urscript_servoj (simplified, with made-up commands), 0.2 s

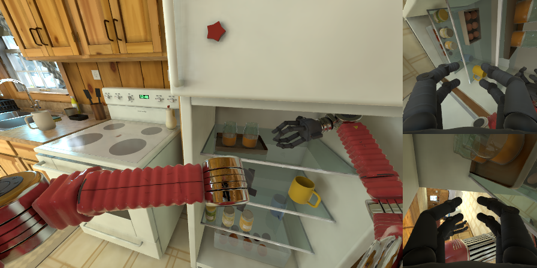R joints 2 64 50 80 -61 102 -71, 400 -580 168, 55 73 -39, -4 -45 -89, 27, tips 18 -21 146, 18 21 146, -18 21 147, -18 -21 147. L joints 94 -13 -86 106 -129 70 61, 333 -318 88, 33 -64 -70, 32 -62 72, 39, tips 19 28 146, 18 -27 146, -18 -27 146, -18 27 147. Torso joints 380. Camera 124 -47 421, 78 -46 -42, -50 -86 0
right: servoj([0.0337, 1.1098, 0.8724, 1.4038, -1.0709, 1.7829, -1.2414])
right: rq_move(201)
right: set_thumb([0.018, -0.021, 0.146])
right: set_index([0.018, 0.021, 0.146])
right: set_middle([-0.018, 0.021, 0.147])
right: set_ring([-0.018, -0.021, 0.147])
left: servoj([1.6410, -0.2251, -1.4972, 1.8415, -2.2569, 1.2207, 1.0714])
left: rq_move(176)
left: set_thumb([0.019, 0.028, 0.146])
left: set_index([0.018, -0.027, 0.146])
left: set_middle([-0.018, -0.027, 0.146])
left: set_ring([-0.018, 0.027, 0.147])
set_torso([0.380])

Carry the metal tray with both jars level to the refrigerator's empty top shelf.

halt
